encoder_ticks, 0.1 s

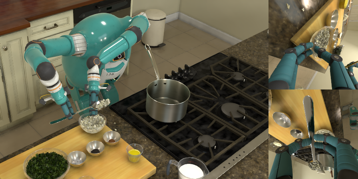R joints 147 99 -117 57 -55 93 11, 505 -559 1083, 23 28 -93, -90 43 -9, 5, tips 0 -13 130, 12 9 130, -12 9 131. L joints 145 -13 -92 47 -98 52 65, 464 -408 997, 57 -45 -68, 53 -43 73, 0, tips 0 10 145, 12 -8 146, -12 -8 146. Torso joints 404. Camera 1562 -1239 2108, -58 57 -58, 67 74 6
3717,3175,711,2702,1426,3109,2175,5,0,-13,130,12,9,130,-12,9,131,3695,1904,996,2584,933,2636,2785,0,0,10,145,12,-8,146,-12,-8,146,404

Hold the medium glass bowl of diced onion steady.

3729,3156,730,2735,1423,3106,2234,0,0,-9,128,12,7,129,-12,6,129,3696,1905,994,2587,930,2634,2790,0,0,-1,140,12,0,143,-12,-1,143,404
